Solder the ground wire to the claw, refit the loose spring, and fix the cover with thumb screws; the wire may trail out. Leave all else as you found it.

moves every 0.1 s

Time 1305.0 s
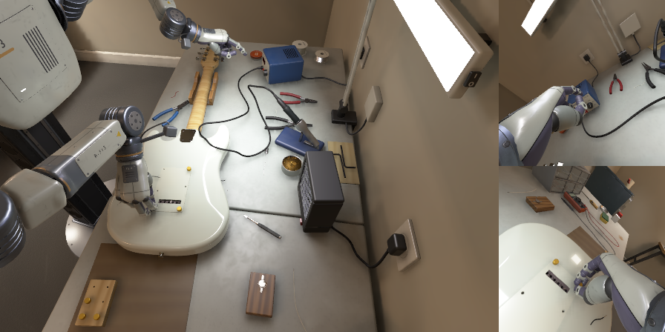C552 R437659341501600500507500400000t516539624i523550623m506558627r490542556l478542551e406591293 L482645485536593509410537479000t533422594i529390621m505460564r490463559l478463554e400573538

Rt502512496i500502501
hold
Rm498487494
R500500500500500500500
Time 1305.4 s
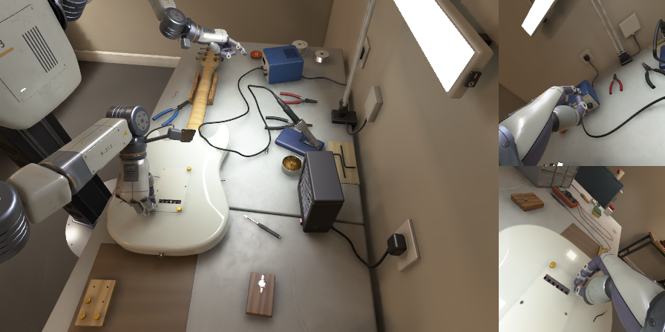C552 R437659341501600500500500400001t515538624i523550623m507558627r490543556l478542551e407590294 L482645485536593509410537479000t533422594i529390621m505460564r490463559l478463554e400573538

hold
hold
R499500499
R500500500500500500500
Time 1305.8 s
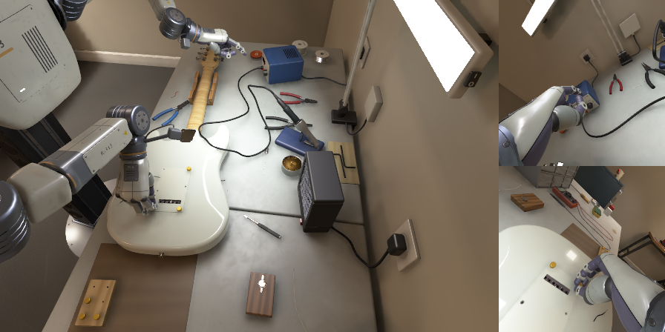C552 R437659341502600499500499400000t515539624i523550624m505557626r490543556l478542551e407590295 L482645485536593509410537479000t533422594i529390621m505460564r490463559l478463554e400573538

hold
Rt501512496i500502501
hold
Rt501510497m500490495
